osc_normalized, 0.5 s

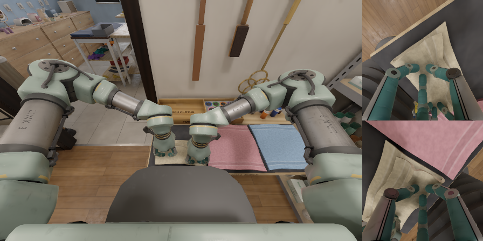R 326 -66 25, 0 0 -100, -100 0 0, 16, tips 0 -17 146, 13 7 146, -13 8 147. L 360 67 24, 0 0 -100, 100 1 0, 16, tips 0 16 147, 14 -8 146, -14 -8 147. Base. Head 0 49. Camera 103 0 541, 66 0 -75, 0 -100 0

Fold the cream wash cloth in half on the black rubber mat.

[0.075, -0.018, -0.003, 0.000, 0.000, 0.000, 0.68, 0.000, 0.000, 0.000, 0.008, 0.006, 0.005, -0.006, -0.002, 0.001, 0.056, 0.027, -0.002, 0.000, 0.000, 0.000, 0.76, 0.000, 0.000, 0.000, 0.000, 0.000, 0.000, 0.000, 0.000, 0.000, 0.000, 0.000, 0.000, 0.000, 0.000]
